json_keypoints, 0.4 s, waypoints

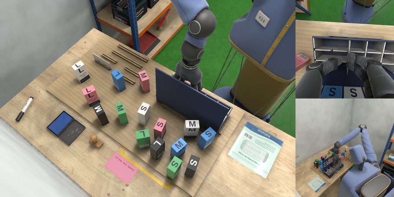R 574 -51 1017, 0 0 -100, -27 96 0, 11, tips 0 -18 176, 15 16 178, -15 16 178. Base. Camera 1016 328 1916, -28 -43 -86, -80 60 -5
{"arm": {"points": [574.4, -51.3, 1137.5, 578.5, -66.4, 1017.5, 570.0, -36.1, 1017.5], "thumb": [0.0, -17.6, 176.2], "index": [15.2, 16.4, 178.1], "middle": [-15.2, 16.2, 178.4]}, "base": [0.0, 0.0, 0.000]}

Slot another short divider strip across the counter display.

{"arm": {"points": [573.6, -50.9, 1106.3, 578.3, -66.6, 986.3, 569.8, -36.3, 986.2], "thumb": [0.0, -17.7, 176.2], "index": [15.2, 16.9, 178.1], "middle": [-15.2, 16.7, 178.7]}, "base": [0.0, -0.1, 0.000]}
